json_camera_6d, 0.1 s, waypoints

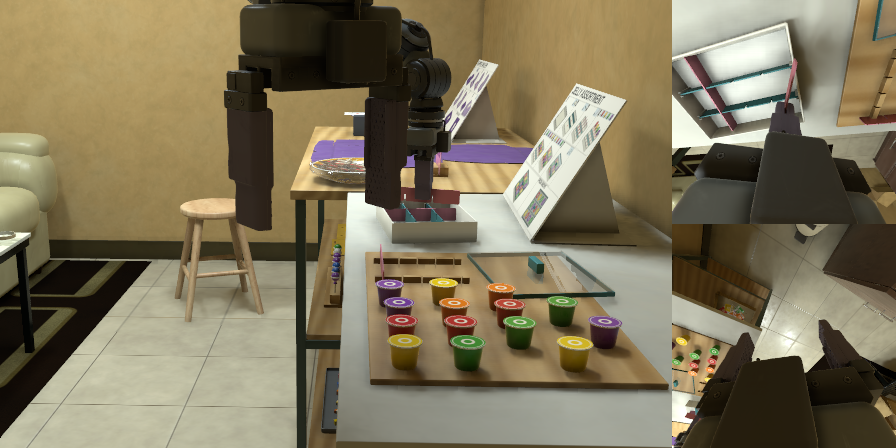R -9 -17 531, -1 97 24, -80 14 -58, 94. L 162 -58 1487, 0 97 24, -33 23 -92, 1. Base. Camera 389, 1 -97 -24
{"right": {"position": [-0.009, -0.017, 0.531], "rotation": [0.598, 0.197, -0.777, -0.802, 0.139, -0.582], "gripper": 0.094}, "left": {"position": [0.162, -0.058, 1.487], "rotation": [0.945, 0.078, -0.316, -0.326, 0.225, -0.918], "gripper": 0.001}, "base": [0.000, 0.000, 0.000]}

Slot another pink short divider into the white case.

{"right": {"position": [-0.009, -0.017, 0.530], "rotation": [0.598, 0.197, -0.777, -0.802, 0.139, -0.582], "gripper": 0.094}, "left": {"position": [0.172, -0.070, 1.533], "rotation": [0.995, 0.029, -0.099, -0.103, 0.244, -0.964], "gripper": 0.000}, "base": [0.000, 0.000, 0.000]}
